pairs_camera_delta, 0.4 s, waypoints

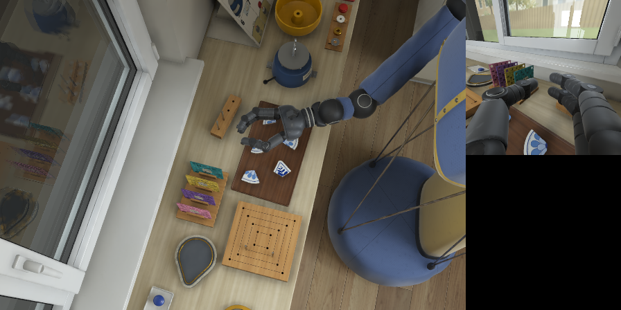R 39 -64 1611, -97 25 3, -23 -91 34, 20, tips 0 -22 177, 15 21 178, -15 20 178. Camera 1625, -5 -33 -94

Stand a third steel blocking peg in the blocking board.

position x=-29 y=-80 z=+52 rotation rx=+0.1 ry=+0.7 rz=+3.3 grip=+1 thumb thumb_x=+0 thumb_y=+0 thumb_z=+0 index index_x=+0 index_y=+0 index_z=+0 middle middle_x=+0 middle_y=+0 middle_z=+0
